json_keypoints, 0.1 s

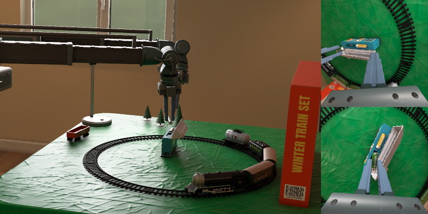R 842 182 143, 2 17 -98, 93 35 8, 13. L 839 334 157, 2 -38 -92, -2 92 -38, 0. Camera 1165 -1751 605, -18 96 -21, 98 19 5
{"right": {"points": [838.9, 161.0, 260.9, 826.2, 176.2, 141.4, 856.9, 187.7, 144.1]}, "left": {"points": [837.4, 379.2, 267.6, 839.3, 342.9, 152.8, 839.6, 324.4, 160.4]}}

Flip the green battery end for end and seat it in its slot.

{"right": {"points": [841.6, 158.9, 261.9, 831.8, 181.5, 144.1, 851.8, 182.5, 144.3]}, "left": {"points": [837.4, 378.8, 268.2, 839.4, 342.8, 153.3, 839.7, 324.0, 161.0]}}
